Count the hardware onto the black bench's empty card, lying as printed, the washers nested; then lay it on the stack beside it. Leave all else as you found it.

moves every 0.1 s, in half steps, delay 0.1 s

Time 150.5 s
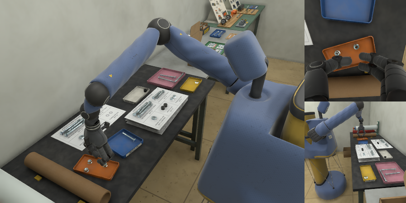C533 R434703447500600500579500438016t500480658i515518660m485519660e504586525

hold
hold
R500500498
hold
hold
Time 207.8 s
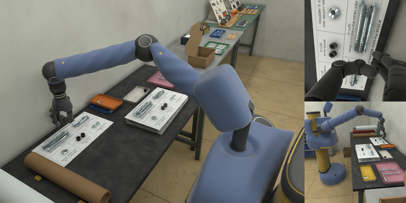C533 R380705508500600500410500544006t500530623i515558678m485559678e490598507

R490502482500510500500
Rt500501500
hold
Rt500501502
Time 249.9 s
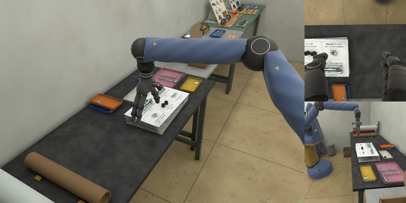C533 R488674499500600500444500417152t500408677i515591678m485591678e585580444

B505498500
B511496501
B517494502
B523492503
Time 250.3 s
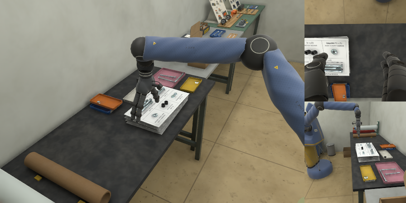C533 R486673502500600500444500417152t500408677i515591678m485591678e583580448

B529490504
B534489504
B538487505
B542486505
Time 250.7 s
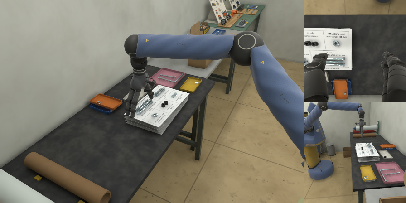C533 R477674513500600500445500417152t500408677i515591678m485591678e574580461

B546485506
B548484506
B550483506
B552483506
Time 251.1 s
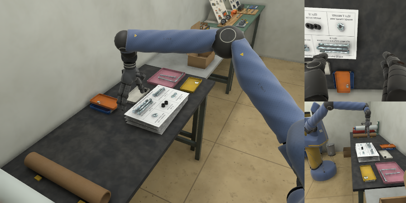C533 R464674529500600500446500416152t500408677i515591678m485591678e561580479

B552483507
B552483507
B551483506
R502496496 B549483506
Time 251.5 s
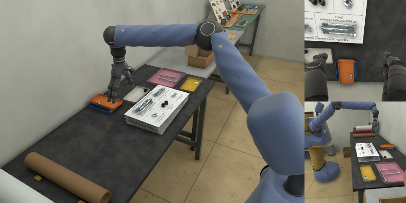C533 R451674544500600500448500415152t500408677i515591678m485591678e551580493

B546484506
B544485506
B540487505
B535488504
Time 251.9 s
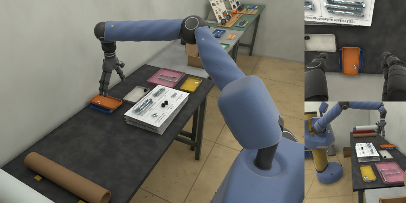C533 R437674560500600500449500414152t500408677i515591678m485591678e538580511

B530490504
B525492503
B519493502
B514495502
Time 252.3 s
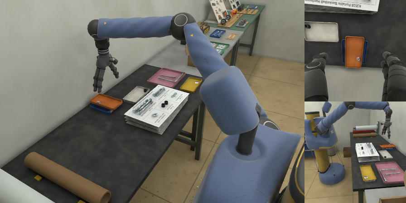C533 R427674571500600500450500413152t500408677i515591678m485591678e528580524

B508498501
hold
hold
hold
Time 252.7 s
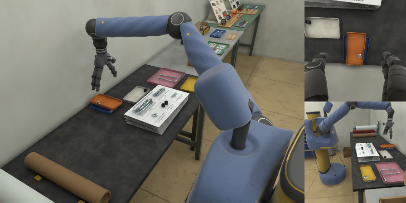C533 R425674573500600500450500413152t500408677i515591678m485591678e526580526

hold
hold
hold
hold
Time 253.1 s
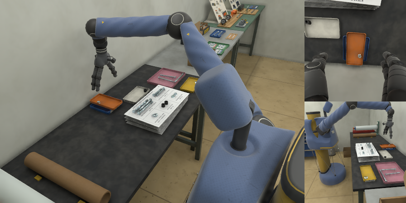C533 R425674573500600500450500413152t500408677i515591678m485591678e526580526

R498514498
R496534500
R492552500
R490560500
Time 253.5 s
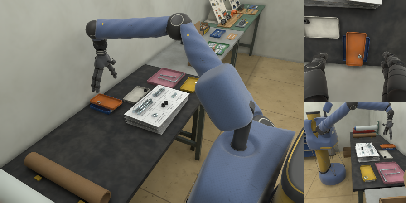C533 R424679573500600500450500413152t500408677i515591678m485591678e525584528

R490570502
R490576502
R492576500e486546520
R494570498e488542516
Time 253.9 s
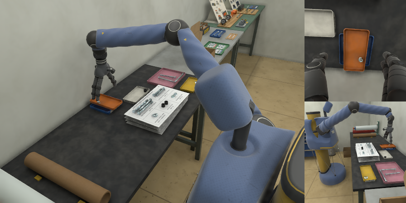C533 R422695574501600500450500413152t500408677i515591678m485591678e523592532

R496560498e492540516
R498552498e494538516
R500542498
R500536498
